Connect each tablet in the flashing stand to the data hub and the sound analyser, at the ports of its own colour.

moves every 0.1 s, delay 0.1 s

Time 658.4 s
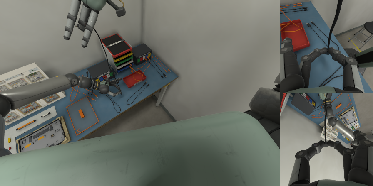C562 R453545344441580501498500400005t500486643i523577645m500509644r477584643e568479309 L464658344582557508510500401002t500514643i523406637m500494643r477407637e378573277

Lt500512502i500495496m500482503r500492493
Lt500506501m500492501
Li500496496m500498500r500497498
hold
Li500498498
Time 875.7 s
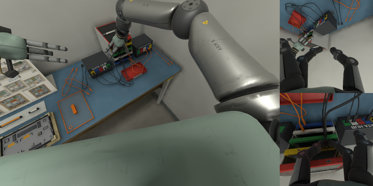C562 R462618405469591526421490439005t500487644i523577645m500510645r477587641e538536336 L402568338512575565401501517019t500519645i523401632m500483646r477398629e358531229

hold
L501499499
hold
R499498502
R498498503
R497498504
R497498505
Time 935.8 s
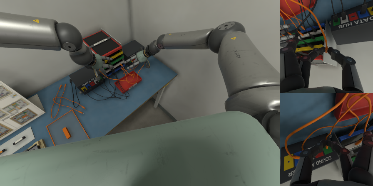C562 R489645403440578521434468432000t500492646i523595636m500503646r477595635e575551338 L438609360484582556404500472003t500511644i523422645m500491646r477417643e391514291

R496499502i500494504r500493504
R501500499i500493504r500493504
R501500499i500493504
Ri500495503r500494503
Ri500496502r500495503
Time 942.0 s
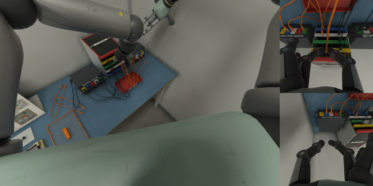C562 R518580419458586530436495423009t500486645i523602629m500513646r477598633e584511328 L470610375465581547419500441003t500511644i523422645m500491646r477417643e438515309

R509479509502500495500e483496503 L506526515501496500500
R505487505e488501504 L500528513
R502493501e492503504 L496527510500499500500
R501497499500500499500e494504504 L495522507
Re495505504 L496515503e499517503
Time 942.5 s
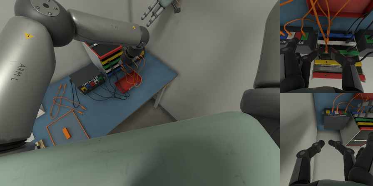C562 R522572423463587531436500423009t500486645i523602629m500513646r477598633e579507327 L472624383462581545423499436003t500511644i523422645m500491646r477417643e449528312

R499499498 L497506501
hold
hold
hold
hold
hold
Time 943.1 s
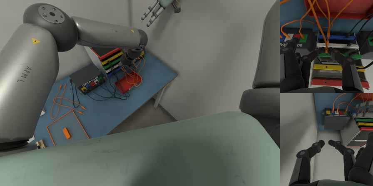C562 R522572423463588531436500423009t500486645i523602629m500513646r477598633e578508328 L472628384463581545423500436003t500511644i523422645m500491646r477417643e448532313

L499499498
R498500497 L498499498
hold
hold
hold
L497498500
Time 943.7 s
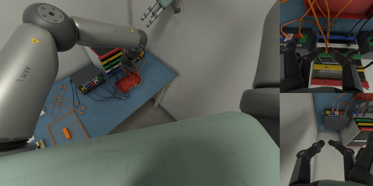C562 R522573423463588531436500423009t500486645i523602629m500513646r477598633e578508328 L471628384463581545423500436003t500511644i523422645m500491646r477417643e448532313

L495497501
L494496502500499499500
L495497502
L495498502
L496500501
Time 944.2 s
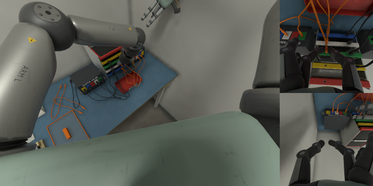C562 R522573423463588531436500423009t500486645i523602629m500513646r477598633e578508328 L470627385463581545423500436003t500511644i523422645m500491646r477417643e447531313

L497501501
L497501501
L496501502
L496500502
L496500502
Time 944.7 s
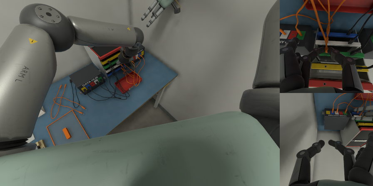C562 R522573423463588531436500423009t500486645i523602629m500513646r477598633e578508328 L468627387463582544423500436003t500511644i523422645m500491646r477417643e446532313

L496499502
L496499501
hold
hold
hold
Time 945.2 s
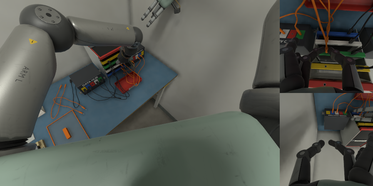C562 R522573423463588531436500423009t500486645i523602629m500513646r477598633e578508328 L467627388463582544423500436003t500511644i523422645m500491646r477417643e446532314

L497499500
L496498500
L495498501
L495499501
L495499501
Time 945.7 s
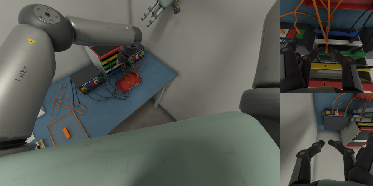C562 R522573423463588531436500423009t500486645i523602629m500513646r477598633e578508328 L466627388463582544423500436003t500511644i523422645m500491646r477417643e445532314

R499499499
hold
hold
L494499502m500525486
L493499503t500486494m500526486
Lm500526485
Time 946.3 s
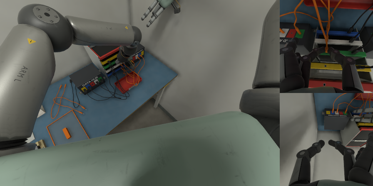C562 R522572423463588531436500423009t500486645i523602629m500513646r477598633e578508328 L466627389463582544423500436002t500511644i523422645m500491646r477417643e445532314

hold
L496499500
L499499499t500489495m500520490r500496497
Lt500496498m500507497r500498499
Lt500500499m500499500r500499500
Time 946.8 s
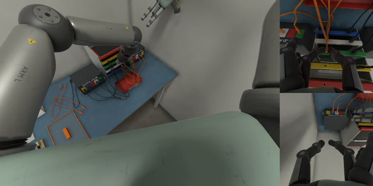C562 R522573423463588531436500423009t500486645i523602629m500513646r477598633e578508328 L466627389463582544423500436003t500512644i523422645m500491646r477417644e445532314

L498499499t500501500
hold
Lt500501500m500500499
Lt500503500i500495498m500497500r500497498
hold
Li500496498m500497500
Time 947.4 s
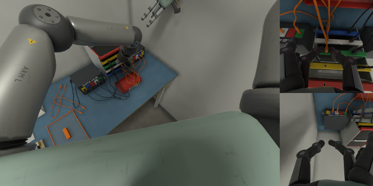C562 R522573423463588531436500423009t500486645i523602629m500513646r477598633e578508328 L466627389463581544423500436009t500514644i523420644m500488646r477415643e445532313

L500496497t500501500i500490494r500491494
L502493495t500499500i500479486m500502500r500484487
L505492492t500496500m500504500r500485488
L507493489
L509495487t500496500m500505500
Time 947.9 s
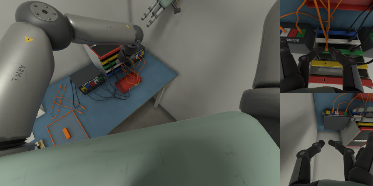C562 R522573423463588531436500423009t500486645i523602629m500513646r477598633e578508328 L468625387463582545423500436008t500514644i523399631m500488646r477400631e445531313

L509499485t500496500i500499499m500504500
L507503488499501500500t500496500m500504500e505499499
L504506493t500496500m500505500
L501508497t500496500
L498509499t500496500m500505500
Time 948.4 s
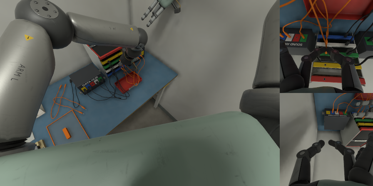C562 R522572423463588531436500423009t500486645i523602629m500513646r477598633e578508328 L472626382463582544423500437000t500509645i523398629m500493647r477398629e447529313

L496505501t500495500m500506500
L495501503t500495500
L493500504t500494499
L490500505t500495498m500508497
L489499506t500488494i500503503m500518491r500503503
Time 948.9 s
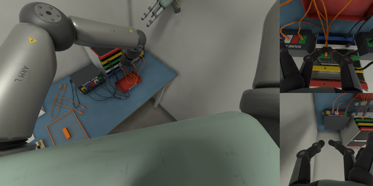C562 R522572423463588531436500423009t500486645i523602629m500513646r477598633e578508328 L471628383464582544423500437000t500508646i523397629m500495648r477398629e446531314

L488498507t500483491i500506505m500527485r500506505
L487497508t500481489i500506505m500529482
L485497509t500481490i500506505r500506505
L487498508i500506505r500506505
Li500506505r500507505
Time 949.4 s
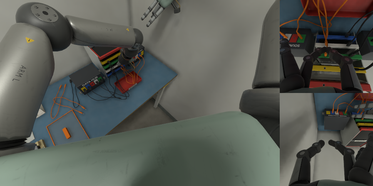C562 R522572423463588531436500423009t500486645i523602629m500513646r477598633e577508329 L468628385465583544422500437000t500507645i523404635m500495648r477404634e444532314

L488499507i500506504m500529483r500507505
L489500506i500504503r500507504
L494499502i500503502r500507504
L500498498i500504502r500506504
L500498498i500502501r500507503
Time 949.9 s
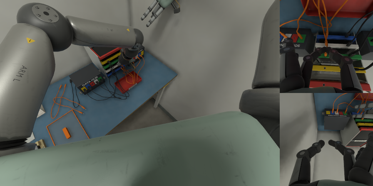C562 R522572423463588531436500423009t500486645i523602629m500513646r477598633e577508329 L469628385464582544422500437000t500507645i523411640m500495648r477414641e445532314

L499498499501499500500i500502501
Li500504502r500502501
Lr500503501
Lr500502501
L498499499t500488493i500496498m500521488r500497498
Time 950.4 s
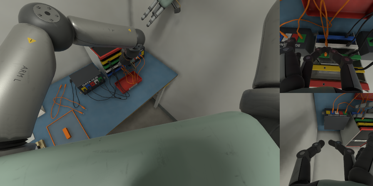C562 R522572423463588531436500423009t500486645i523602629m500513646r477598633e578508328 L470628384464582544423500436000t500507645i523416643m500495648r477420644e446532314

L499499498t500499497i500487492m500505495r500486492
L500497497t500506499i500483488m500494498r500481489
L501494497t500508500m500492499r500483489
L502489496t500508501i500492493m500491500r500488491
L503484496t500505501i500496496
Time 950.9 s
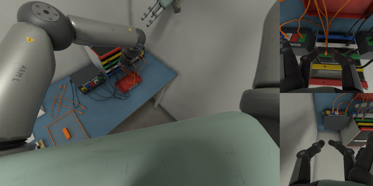C562 R522572423463588531436500423009t500486645i523602629m500513646r477598633e578508328 L470626383463582544423500436004t500512644i523402633m500490646r477402633e446531313

L503477495t500501500i500496496m500498500
L504470493i500497498m500501500r500497497
L505465492i500498498e502479495
L504464491i500496496e506472492
L502463488i500497497r500496497e507466489
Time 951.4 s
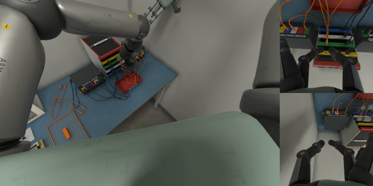C562 R522572423463588531436500423009t500486645i523602629m500513646r477598633e578508328 L473612380464582544423500436009t500514645i523401632m500487646r477400632e446522311

L501461485e507461485
L498461482r500497497e505458481
L496462480r500499499e500463481
L495465481e500468481
L495473484500500500500e500476484
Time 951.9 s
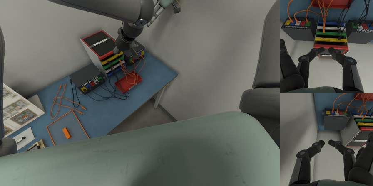C562 R522572423463588531436500423009t500486645i523602629m500513646r477598633e578508328 L473591372463582545423500436009t500514645i523398629m500488646r477397629e447500302

L496481489
L498487492
L499493495
hold
hold
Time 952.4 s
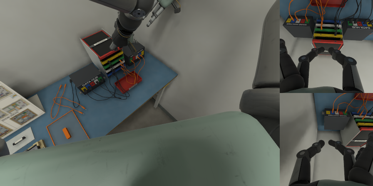C562 R522572423463588531436500423009t500486645i523602629m500513646r477598633e578508328 L472583368463582545423500436009t500514645i523398629m500488646r477397629e446492296

hold
Lt500503501m500497501
Lt500517505m500482505
Lt500538506m500460505
Lt500550502m500447501
Lt500546497m500454496
hold
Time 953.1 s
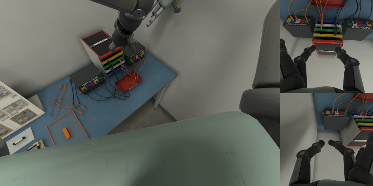C562 R522572423463588531436500423009t500486645i523602629m500513646r477598633e578508328 L472584368463582545423500436071t500542651i523398629m500454652r477397629e446492296

Lt500519495m500488496
Lt500510496
hold
Rt500496500m500503500 L495500497t500499499m500503500
Rt500492500m500507500 L488502494499501500500t500495499m500507500
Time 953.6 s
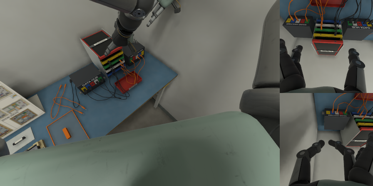C562 R522572423463588531436500423009t500486645i523602629m500513646r477598633e578508328 L472584368463582545423500436126t500574646i523398629m500426647r477397629e446492296

Rt500489500m500510500 L479505490497502499500t500491500m500510500
Rt500490500m500510501 L471508485495503498500t500490499m500510499
L463510482494504498500t500490499m500510499e460498494
L456512479493505497500t500492499m500510499e453498490
Rm500501500 L452513476493505497500t500493500m500511500e448501487
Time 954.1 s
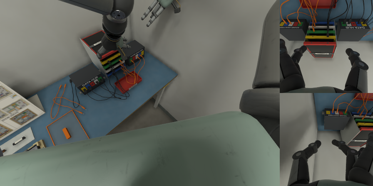C562 R522572423463588531436500423030t500475645i523602629m500524647r477598633e578508328 L460587362467585540420497440106t500563645i523398629m500440647r477397629e431490294

L450514475493506497500t500494500m500511500e446505485
L450515476492506497500t500493500m500512498e447508482
L451515476492506496500t500492500m500512494e445516480
L450514476493506497500t500492500m500512489e443523477
L450514476493506497500t500491500m500511487e445528475
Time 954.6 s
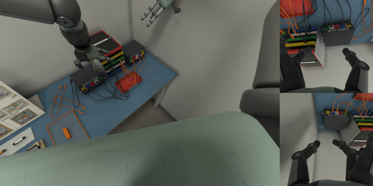C562 R522572423463588531436500423033t500474645i523602629m500525647r477598633e578508328 L434596349477592531414495450079t500554645i523398629m500457644r477397629e401494284

L450515476493505497500t500491497m500510490e448530472
L451514476493505496500t500491493m500510494e457526469
L451515475493506496500t500491490m500510498e461528466
L452514476494506497500t500491487m500510499e465531466
L451514476494506497500t500490489m500510500e472527467
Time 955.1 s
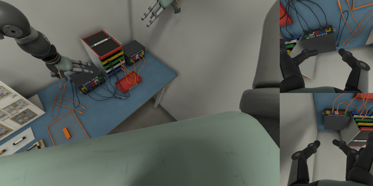C562 R523572423463588531436500423033t500474645i523602629m500525647r477598633e579508328 L407605335487597521408496461049t500541640i523398629m500474631r477397629e374509265

L450514476494507496500t500491493m500505500
L451514477494507496500t500492497m500505500
L451515476493506496500t500493500m500504500
L452515476494506496500t500494501e490522481
L452515476494507496500t500492501
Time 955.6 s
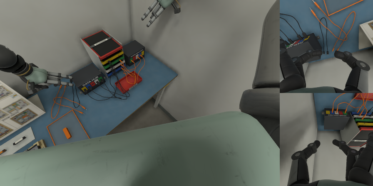C562 R523572423463588531436500423033t500474645i523602629m500525647r477598633e579508328 L381613322498599510404501473027t500528629i523398629m500483631r477397629e362523247

L457519478495506497500t500495500
L467525483496505498500t500495500e497516499
L479532488497503498500t500495499
L490536493t500495500
L498538497500501500500t500500499m500501499e500518510
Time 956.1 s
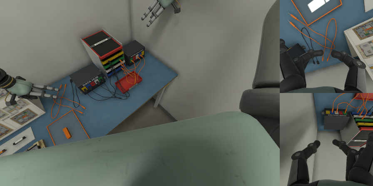C562 R523572423463588531436500423033t500474645i523602629m500525647r477598633e579508329 L360626312506600501402506482017t500521630i523398629m500485631r477397629e359533240

L503538499t500498498i500501501m500505497r500502502e500521510
L504537499500500501500t500499500i500499500m500501500r500501500e500520510
L503534500t500498499m500502499r500501501
L503528499t500495498i500504503m500506497r500503503
L503520499t500498500i500501500m500498501r500499499
